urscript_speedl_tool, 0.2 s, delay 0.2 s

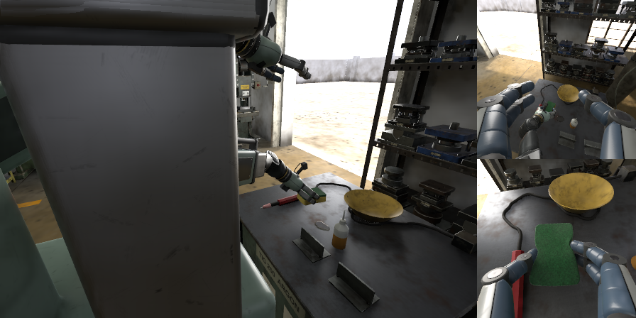R 267 459 754, 71 67 21, 27 0 -96, 48, tips 0 -35 146, 12 29 147, -12 31 147. L 132 14 602, 72 41 56, 61 0 -79, 68, tips 0 43 146, 12 -42 147, -12 -42 147. Camera 540, -1 37 93, 100 3 0

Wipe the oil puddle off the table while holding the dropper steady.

speedl(in_tool([0.000, 0.000, 0.000, 0.00, 0.00, 0.00]), a=5) # right
rq_move(192) # right
set_thumb([0.000, 0.000, 0.000]) # right
set_index([0.000, 0.000, 0.000]) # right
set_middle([0.000, 0.000, 0.000]) # right
speedl(in_tool([0.079, 0.210, 0.050, 0.00, -0.04, 0.02]), a=5) # left
rq_move(116) # left
set_thumb([0.000, 0.000, 0.000]) # left
set_index([0.000, 0.000, 0.000]) # left
set_middle([0.000, 0.000, 0.000]) # left
